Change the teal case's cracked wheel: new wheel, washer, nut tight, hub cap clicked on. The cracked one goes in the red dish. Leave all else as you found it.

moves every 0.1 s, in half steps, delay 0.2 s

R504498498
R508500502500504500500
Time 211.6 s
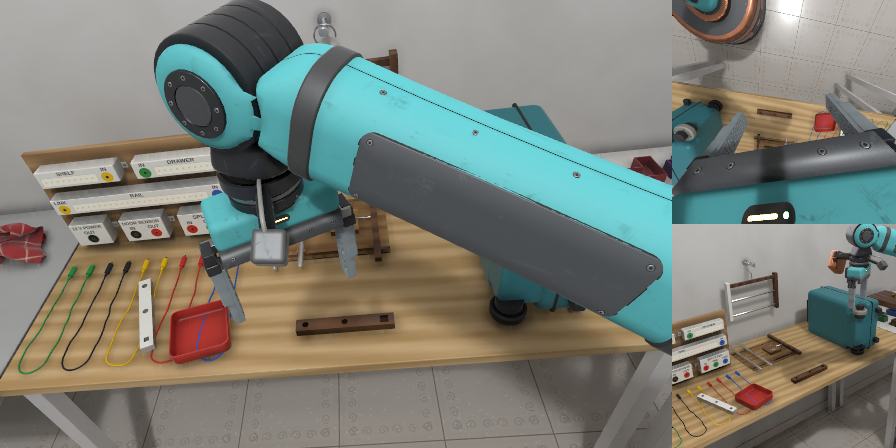C541 R478593327500600500408500461110

R516502508500508500460
R526504518500516500460
R536508525500522500469
R543510531500530500500
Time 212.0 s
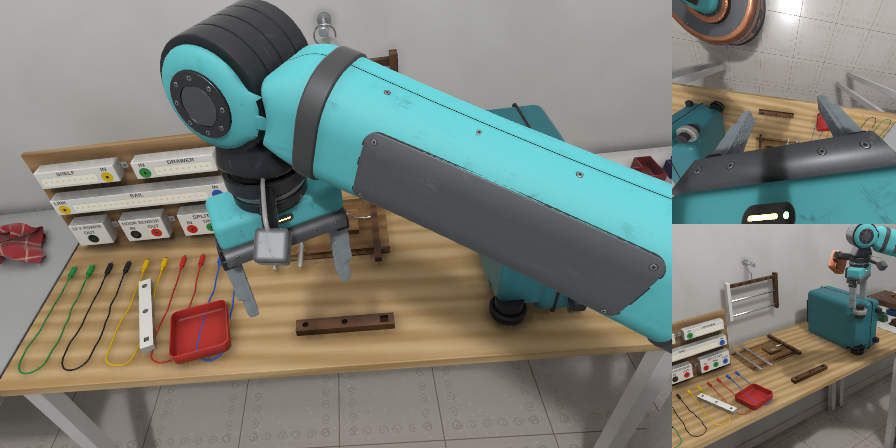C541 R479593328500600500407500464078

R553510537500538500500
R569512549502556500500
R585516564502576500500
R599518574500592500500
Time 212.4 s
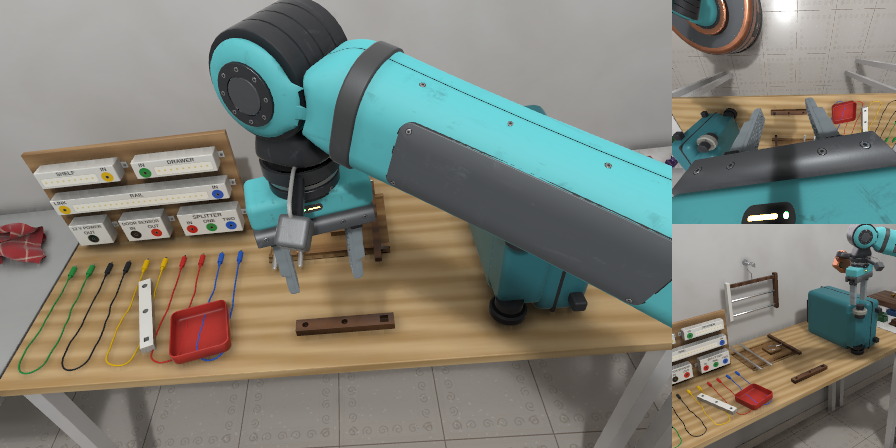C541 R487595334500600500401500483058

R603520578500604500500
R603520578500608500500
R601520578502610498500
R599518574502610498500
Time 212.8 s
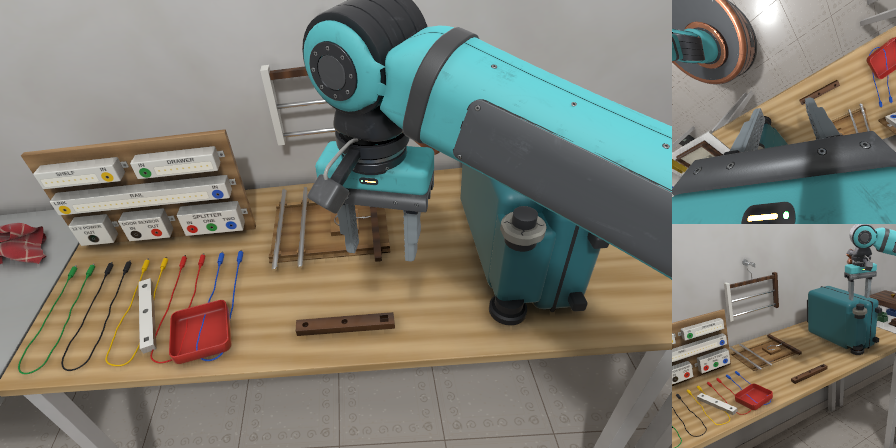C541 R503599347499600499408500539058

R597518574502612498500
R597518574500612498500
R599518576500612498500
R601520578500610498500
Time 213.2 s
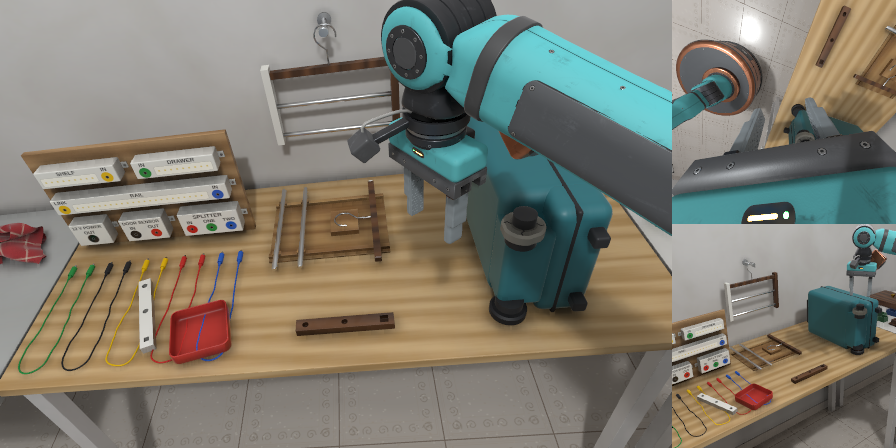C541 R518603359499600500446500584058

R605522580500610498500
R607524580500606498500
R607528582502600498500
R603536580502584498500
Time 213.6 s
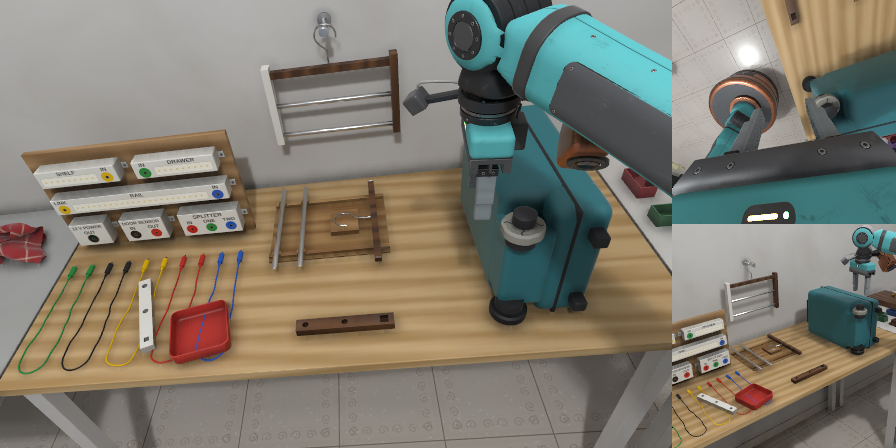C541 R538607374500600499520501598058

R597544576502566500500
R581552561500542500500
R561556543
R538550527500506498500
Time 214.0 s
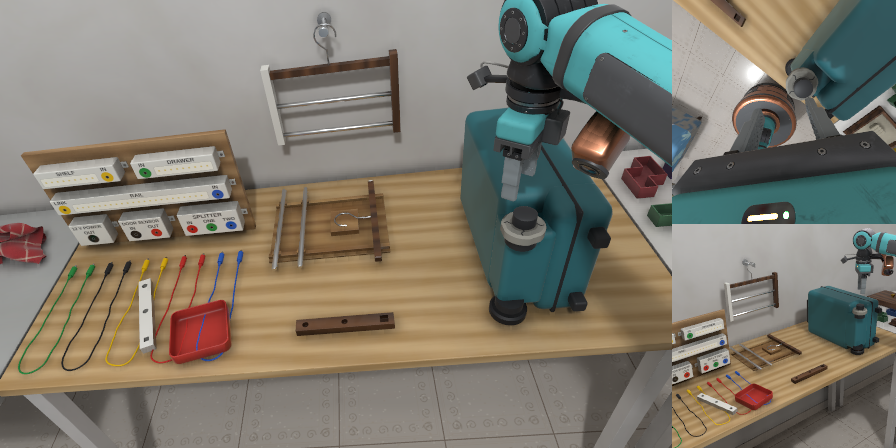C541 R554613387500600500561500579058

R518540512
R506522504
R502510498
hold
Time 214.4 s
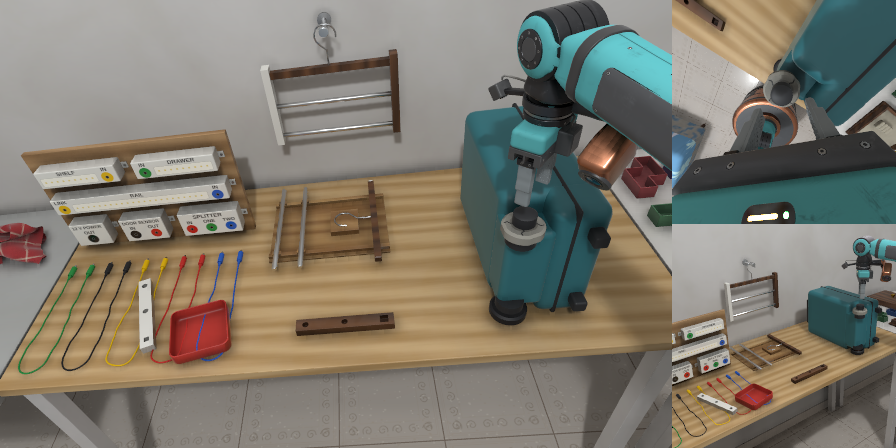C541 R562623393500600500568500573058

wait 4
R500496498
hold
R500496496
hold
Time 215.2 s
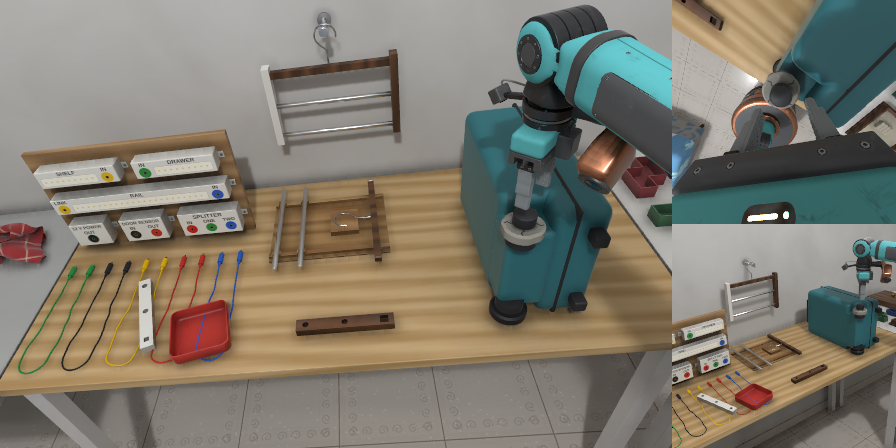C541 R562624393500600500568500573058

hold
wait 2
R498506498
R496518498500500500494
R494540498
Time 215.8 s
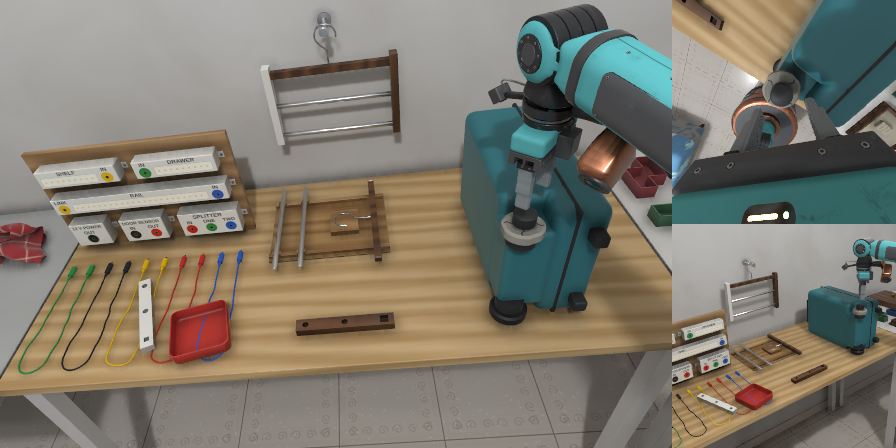C541 R562623393500600500568500573058

R494556498
R496560498
R498552498
R500536498
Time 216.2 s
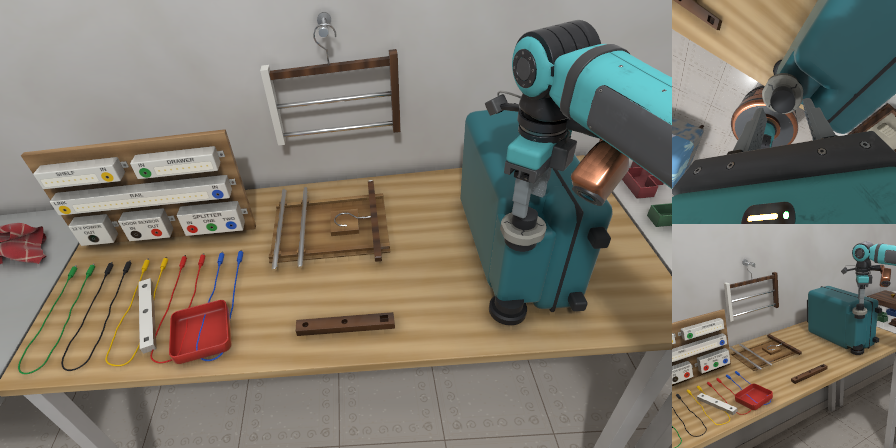C541 R561630393500600500568500573052

R500522498
R500508498
hold
hold
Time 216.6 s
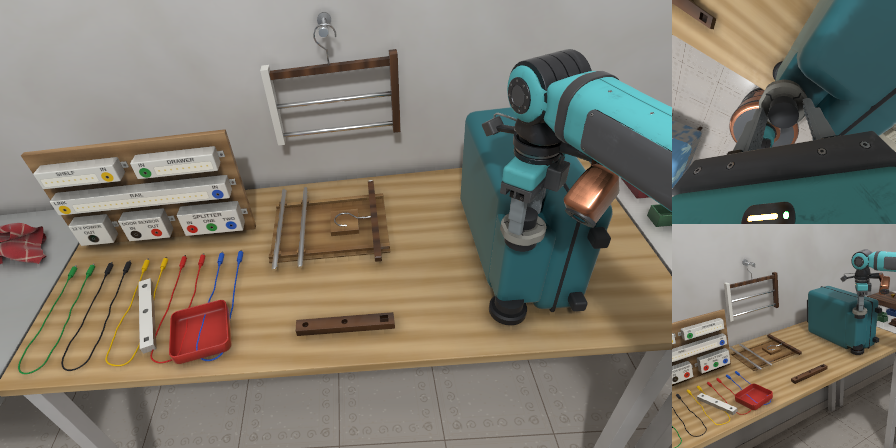C541 R561637393500600500568500573052

R500498498500500500460
R500498498500500500460
R500498498500500500460
R500498498500500500490
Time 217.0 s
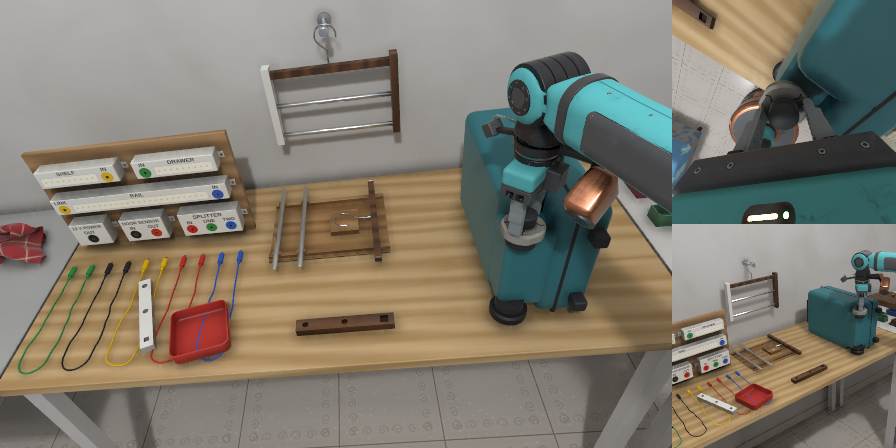C541 R561638393500600500568500573049

R500498498498500502490
R500496498494500506490
R500496498490500510500
R500494498486500514500
R502496500488500514500
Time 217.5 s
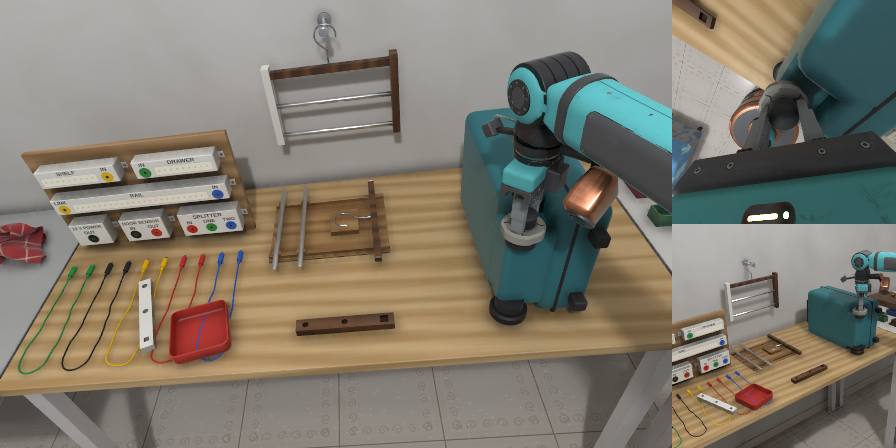C541 R561638393500600499568501573036

hold
hold
hold
R500494498508500492500
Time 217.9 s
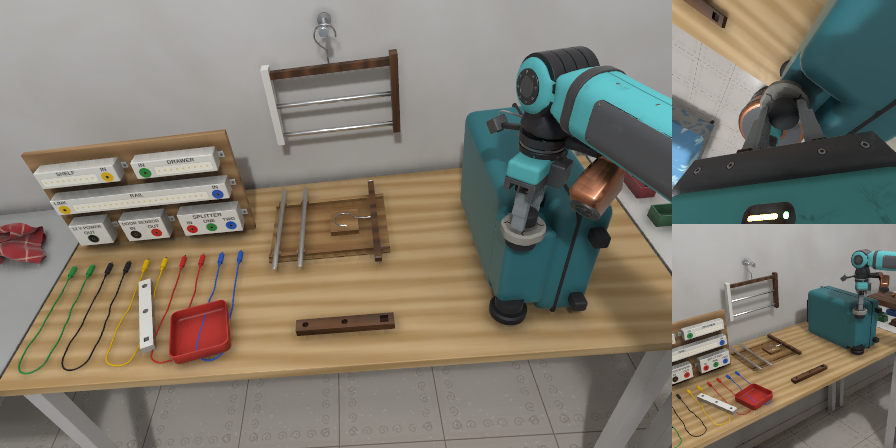C541 R561637393493599493568510573036

R500490498514500486500
R502478498514500486500
R502470500
R504464508
